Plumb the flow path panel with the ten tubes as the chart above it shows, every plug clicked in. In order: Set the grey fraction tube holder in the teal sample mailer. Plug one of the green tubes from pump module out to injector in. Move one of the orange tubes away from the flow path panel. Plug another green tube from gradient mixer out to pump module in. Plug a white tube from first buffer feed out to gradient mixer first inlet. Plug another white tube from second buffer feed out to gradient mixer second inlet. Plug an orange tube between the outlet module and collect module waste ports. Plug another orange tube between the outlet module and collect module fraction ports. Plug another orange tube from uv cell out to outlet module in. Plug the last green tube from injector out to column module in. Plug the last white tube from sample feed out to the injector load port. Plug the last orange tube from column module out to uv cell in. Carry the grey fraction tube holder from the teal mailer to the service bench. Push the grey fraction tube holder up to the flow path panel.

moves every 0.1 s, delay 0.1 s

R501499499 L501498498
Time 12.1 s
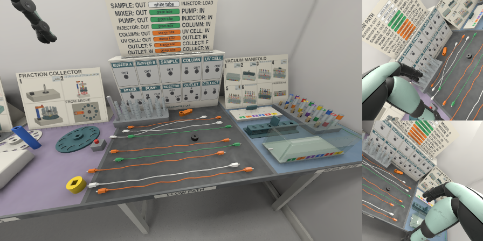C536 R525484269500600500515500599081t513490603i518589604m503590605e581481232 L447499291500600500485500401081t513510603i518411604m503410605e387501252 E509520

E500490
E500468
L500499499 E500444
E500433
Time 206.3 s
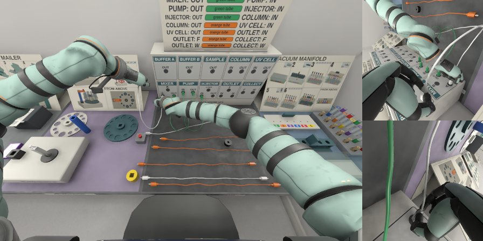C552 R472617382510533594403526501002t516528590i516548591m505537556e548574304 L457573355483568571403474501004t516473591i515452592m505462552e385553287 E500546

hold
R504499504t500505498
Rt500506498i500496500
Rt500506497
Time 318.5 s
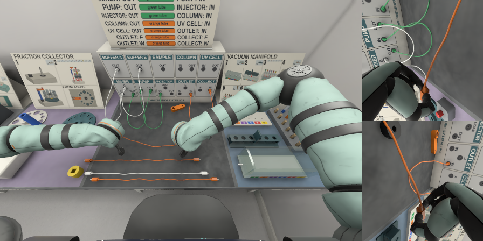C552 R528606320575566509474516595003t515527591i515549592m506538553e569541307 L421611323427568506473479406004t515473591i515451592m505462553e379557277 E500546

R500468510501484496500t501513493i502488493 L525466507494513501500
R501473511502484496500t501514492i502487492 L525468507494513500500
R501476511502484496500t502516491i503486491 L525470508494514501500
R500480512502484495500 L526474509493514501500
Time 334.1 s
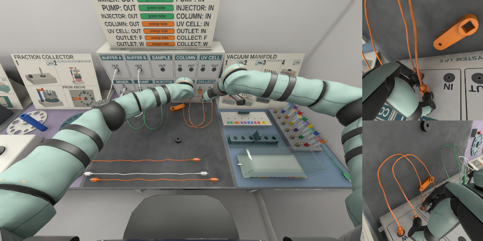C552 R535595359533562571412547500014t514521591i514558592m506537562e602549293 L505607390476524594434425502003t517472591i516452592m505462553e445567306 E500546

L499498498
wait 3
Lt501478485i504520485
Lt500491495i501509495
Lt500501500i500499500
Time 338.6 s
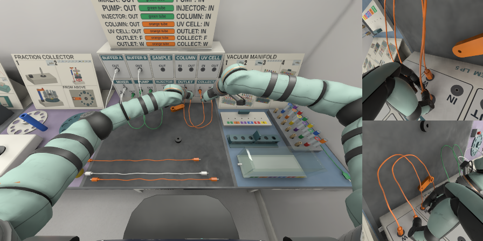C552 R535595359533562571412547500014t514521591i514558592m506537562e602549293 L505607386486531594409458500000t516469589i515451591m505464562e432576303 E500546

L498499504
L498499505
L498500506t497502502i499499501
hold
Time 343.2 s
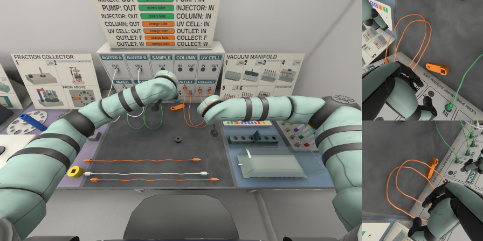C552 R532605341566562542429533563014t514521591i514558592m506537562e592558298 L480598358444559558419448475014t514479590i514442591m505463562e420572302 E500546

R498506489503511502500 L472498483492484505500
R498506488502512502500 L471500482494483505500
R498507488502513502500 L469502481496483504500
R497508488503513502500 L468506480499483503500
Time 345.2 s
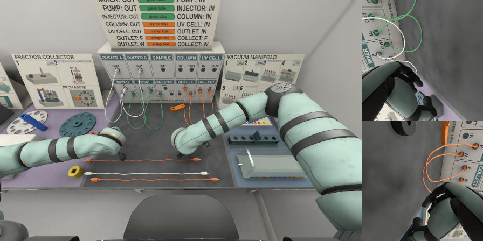C552 R530625317571570493497513599014t514521591i514558592m506537562e564554307 L412624317427569499488486402014t514479590i514442591m505463562e375572266 E500546

R500502495500504501500 L488503492500494498500
Re497497501 L495500496
hold
hold
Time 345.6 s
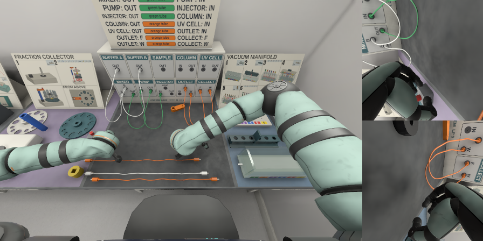C552 R529625316571570490501513599014t514521591i514558592m506537562e562553308 L409625315429570495493486401014t514479590i514442591m505463562e373570264 E500546

R501498499
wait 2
R502499499 L502498500
R503499499 L503498500
hold
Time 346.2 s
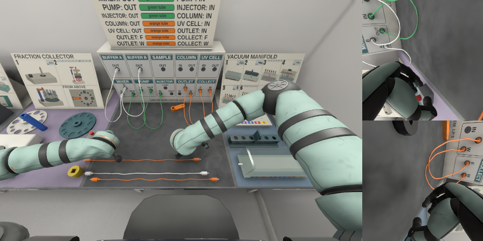C552 R530625316571570490501513599014t514521591i514558592m506537562e562553308 L409625315429570495493486401014t514479590i514442591m505463562e374571264 E500546

hold
hold
B496503500
B486510500
R499498497501500500500 B474518500
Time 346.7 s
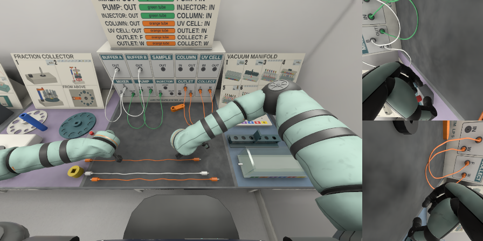C552 R529626315570570490501514599014t514521591i514558592m506537562e560552305 L409625315429570495493486401014t514479590i514442591m505463562e372571261 E500546

R497496494 L497498494 B466524500
R496495494 B465525500
B471520501
B483511501
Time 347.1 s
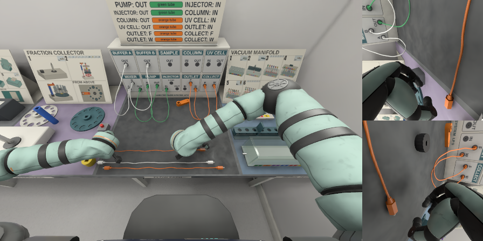C552 R530625316571570491501512599014t514521591i514558592m506537562e562552308 L410625315429570496493487401014t514479590i514442591m505463562e374571264 E500546

hold
hold
hold
hold
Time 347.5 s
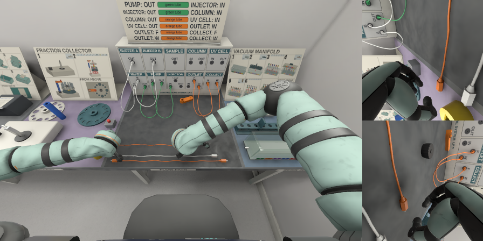C552 R530626316570571490501513599014t514521591i514558592m506537562e561553306 L409625315429570495493486401014t514479590i514442591m505463562e373571263 E500546

hold
hold
hold
hold
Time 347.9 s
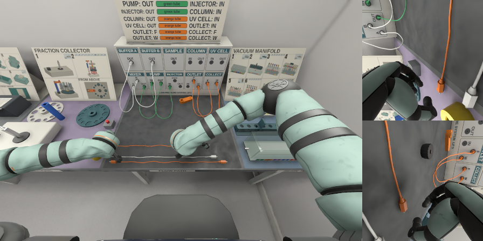C552 R530625316571570491501512599014t514521591i514558592m506537562e563553308 L409625315429570495493487401014t514479590i514442591m505463562e374571265 E500546

hold
L501499500
R500501498 L498503500500498500500
R500504498 L497508502501496500500
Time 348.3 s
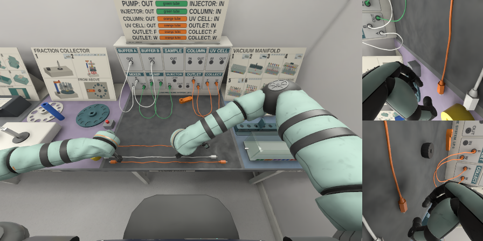C552 R529626316570570490501513599014t514521591i514558592m506537562e562553307 L409626315429570494495486401014t514479590i514442591m505463562e374571264 E500546

R501509499 L497513504501496500500
R502513500500499500500 L498516505500496500500
R502513500 L499514505
R501510499 L501510505
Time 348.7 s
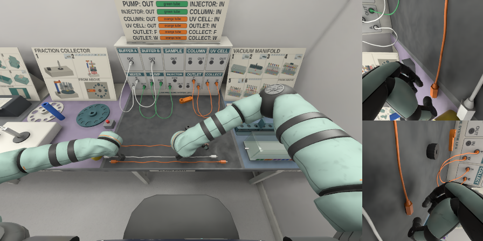C552 R530630316571570491500513599014t514521591i514558592m506537562e562558307 L408632318429570490500486401014t514479590i514442591m505463562e376576265 E500546

R501508499500500500500 L500504507
R501506499 L501500509
R500504499 L501500507
R501503499 L501502503
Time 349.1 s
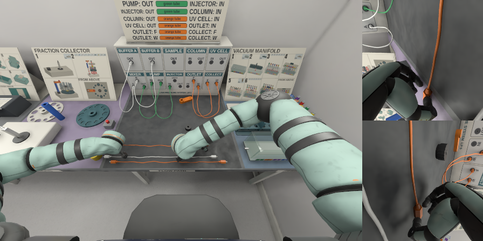C552 R530634316571570491500513599014t514521591i514558592m506537562e562561307 L408635321429570490500487401014t514479590i514442591m505463562e377577267 E500546

R501501499
hold
hold
Rt500505499i500495500 Lt500495501i500504501
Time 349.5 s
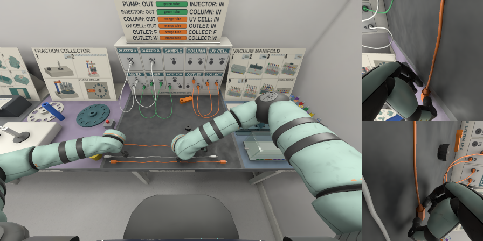C552 R530635317571570491500513599014t514521591i514558591m506537562e562561307 L407635322429570491500487401014t514479590i514443591m505463562e377577267 E500546

hold
Rt500505500 Lt500496500i500505500
Ri500495500 Li501505500
Lt500503500i501505500
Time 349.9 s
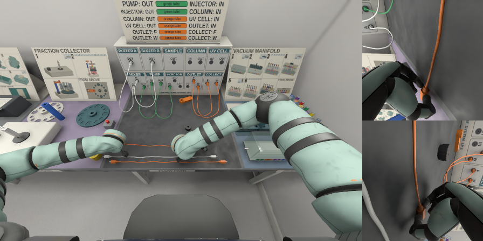C552 R530635317571570491500513599006t514526591i515552591m506537562e561561307 L408635322429570491500487401007t514474590i515448591m506463562e377577267 E500546

Rt500501500i500495501 Li501505500
Ri501495501 Li500505500
Rt500500499i500498499 Li500505500
Rt501504497i501497497m500500498 Li500505501
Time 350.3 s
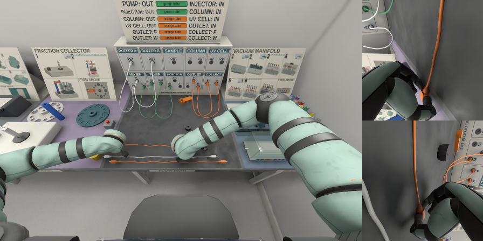C552 R530635317571570491500513599005t514526591i515550592m506537562e561561307 L408635322429570491500487401008t514478591i515452592m506463562e377577267 E500546

Rt501507496i501495496m500500497
Rt501506497 Lt500498499i500501499
Rt501505499i501495499m500500497 Lt501494498i501503497m500500499
Rt500504499i500496499 Lt501491497i501506496m500500497
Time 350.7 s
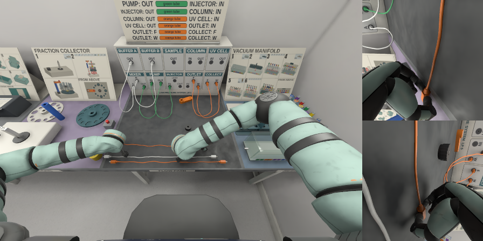C552 R530635317571570491500513599004t515527590i515549591m506537558e562561307 L408635322429570491500487401005t514476590i516453591m506463562e377577267 E500546

Rt500503499i500497499m500500497
Rt500504498 Lt501492497i502508496m500500497
Rt500503499m500500497 Lm500500497
hold
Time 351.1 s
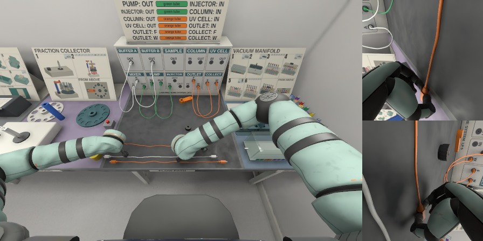C552 R530635317571570491500513599004t515527590i515549591m506537556e562561307 L407635322429570491500487401004t515475591i517453591m506463558e377577267 E500546

Lm500500497
hold
hold
R501496499t500504498 L501498498m500500498
R500490499t500503499m500501499e502496501 L502492498
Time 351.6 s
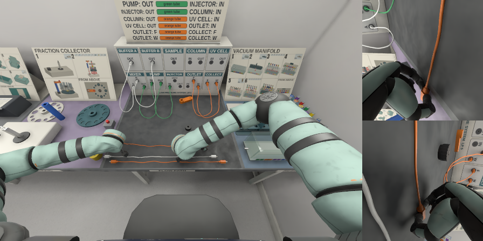C552 R530635316571570491500513599004t515527590i515549591m506537554e562561307 L407634322430570491500487401004t515475591i517453592m506463555e377577267 E500546

R499485499 L503486498
R499484499 L503483498t500496498i499506497m500499498
R500487499m500500501 L502486499t500498499i499504498m500499499
L501493499
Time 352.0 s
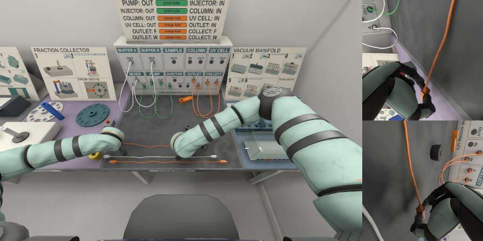C552 R529629316571570491500513599004t515527590i515549591m506538554e562556307 L408629322430570491500487401004t515475591i517453592m506462553e376574267 E500546

Lm500500501
R500499499 Lm500501502
hold
R501496499500499500500t501505498i501495498 L503496499t500495498i501506497
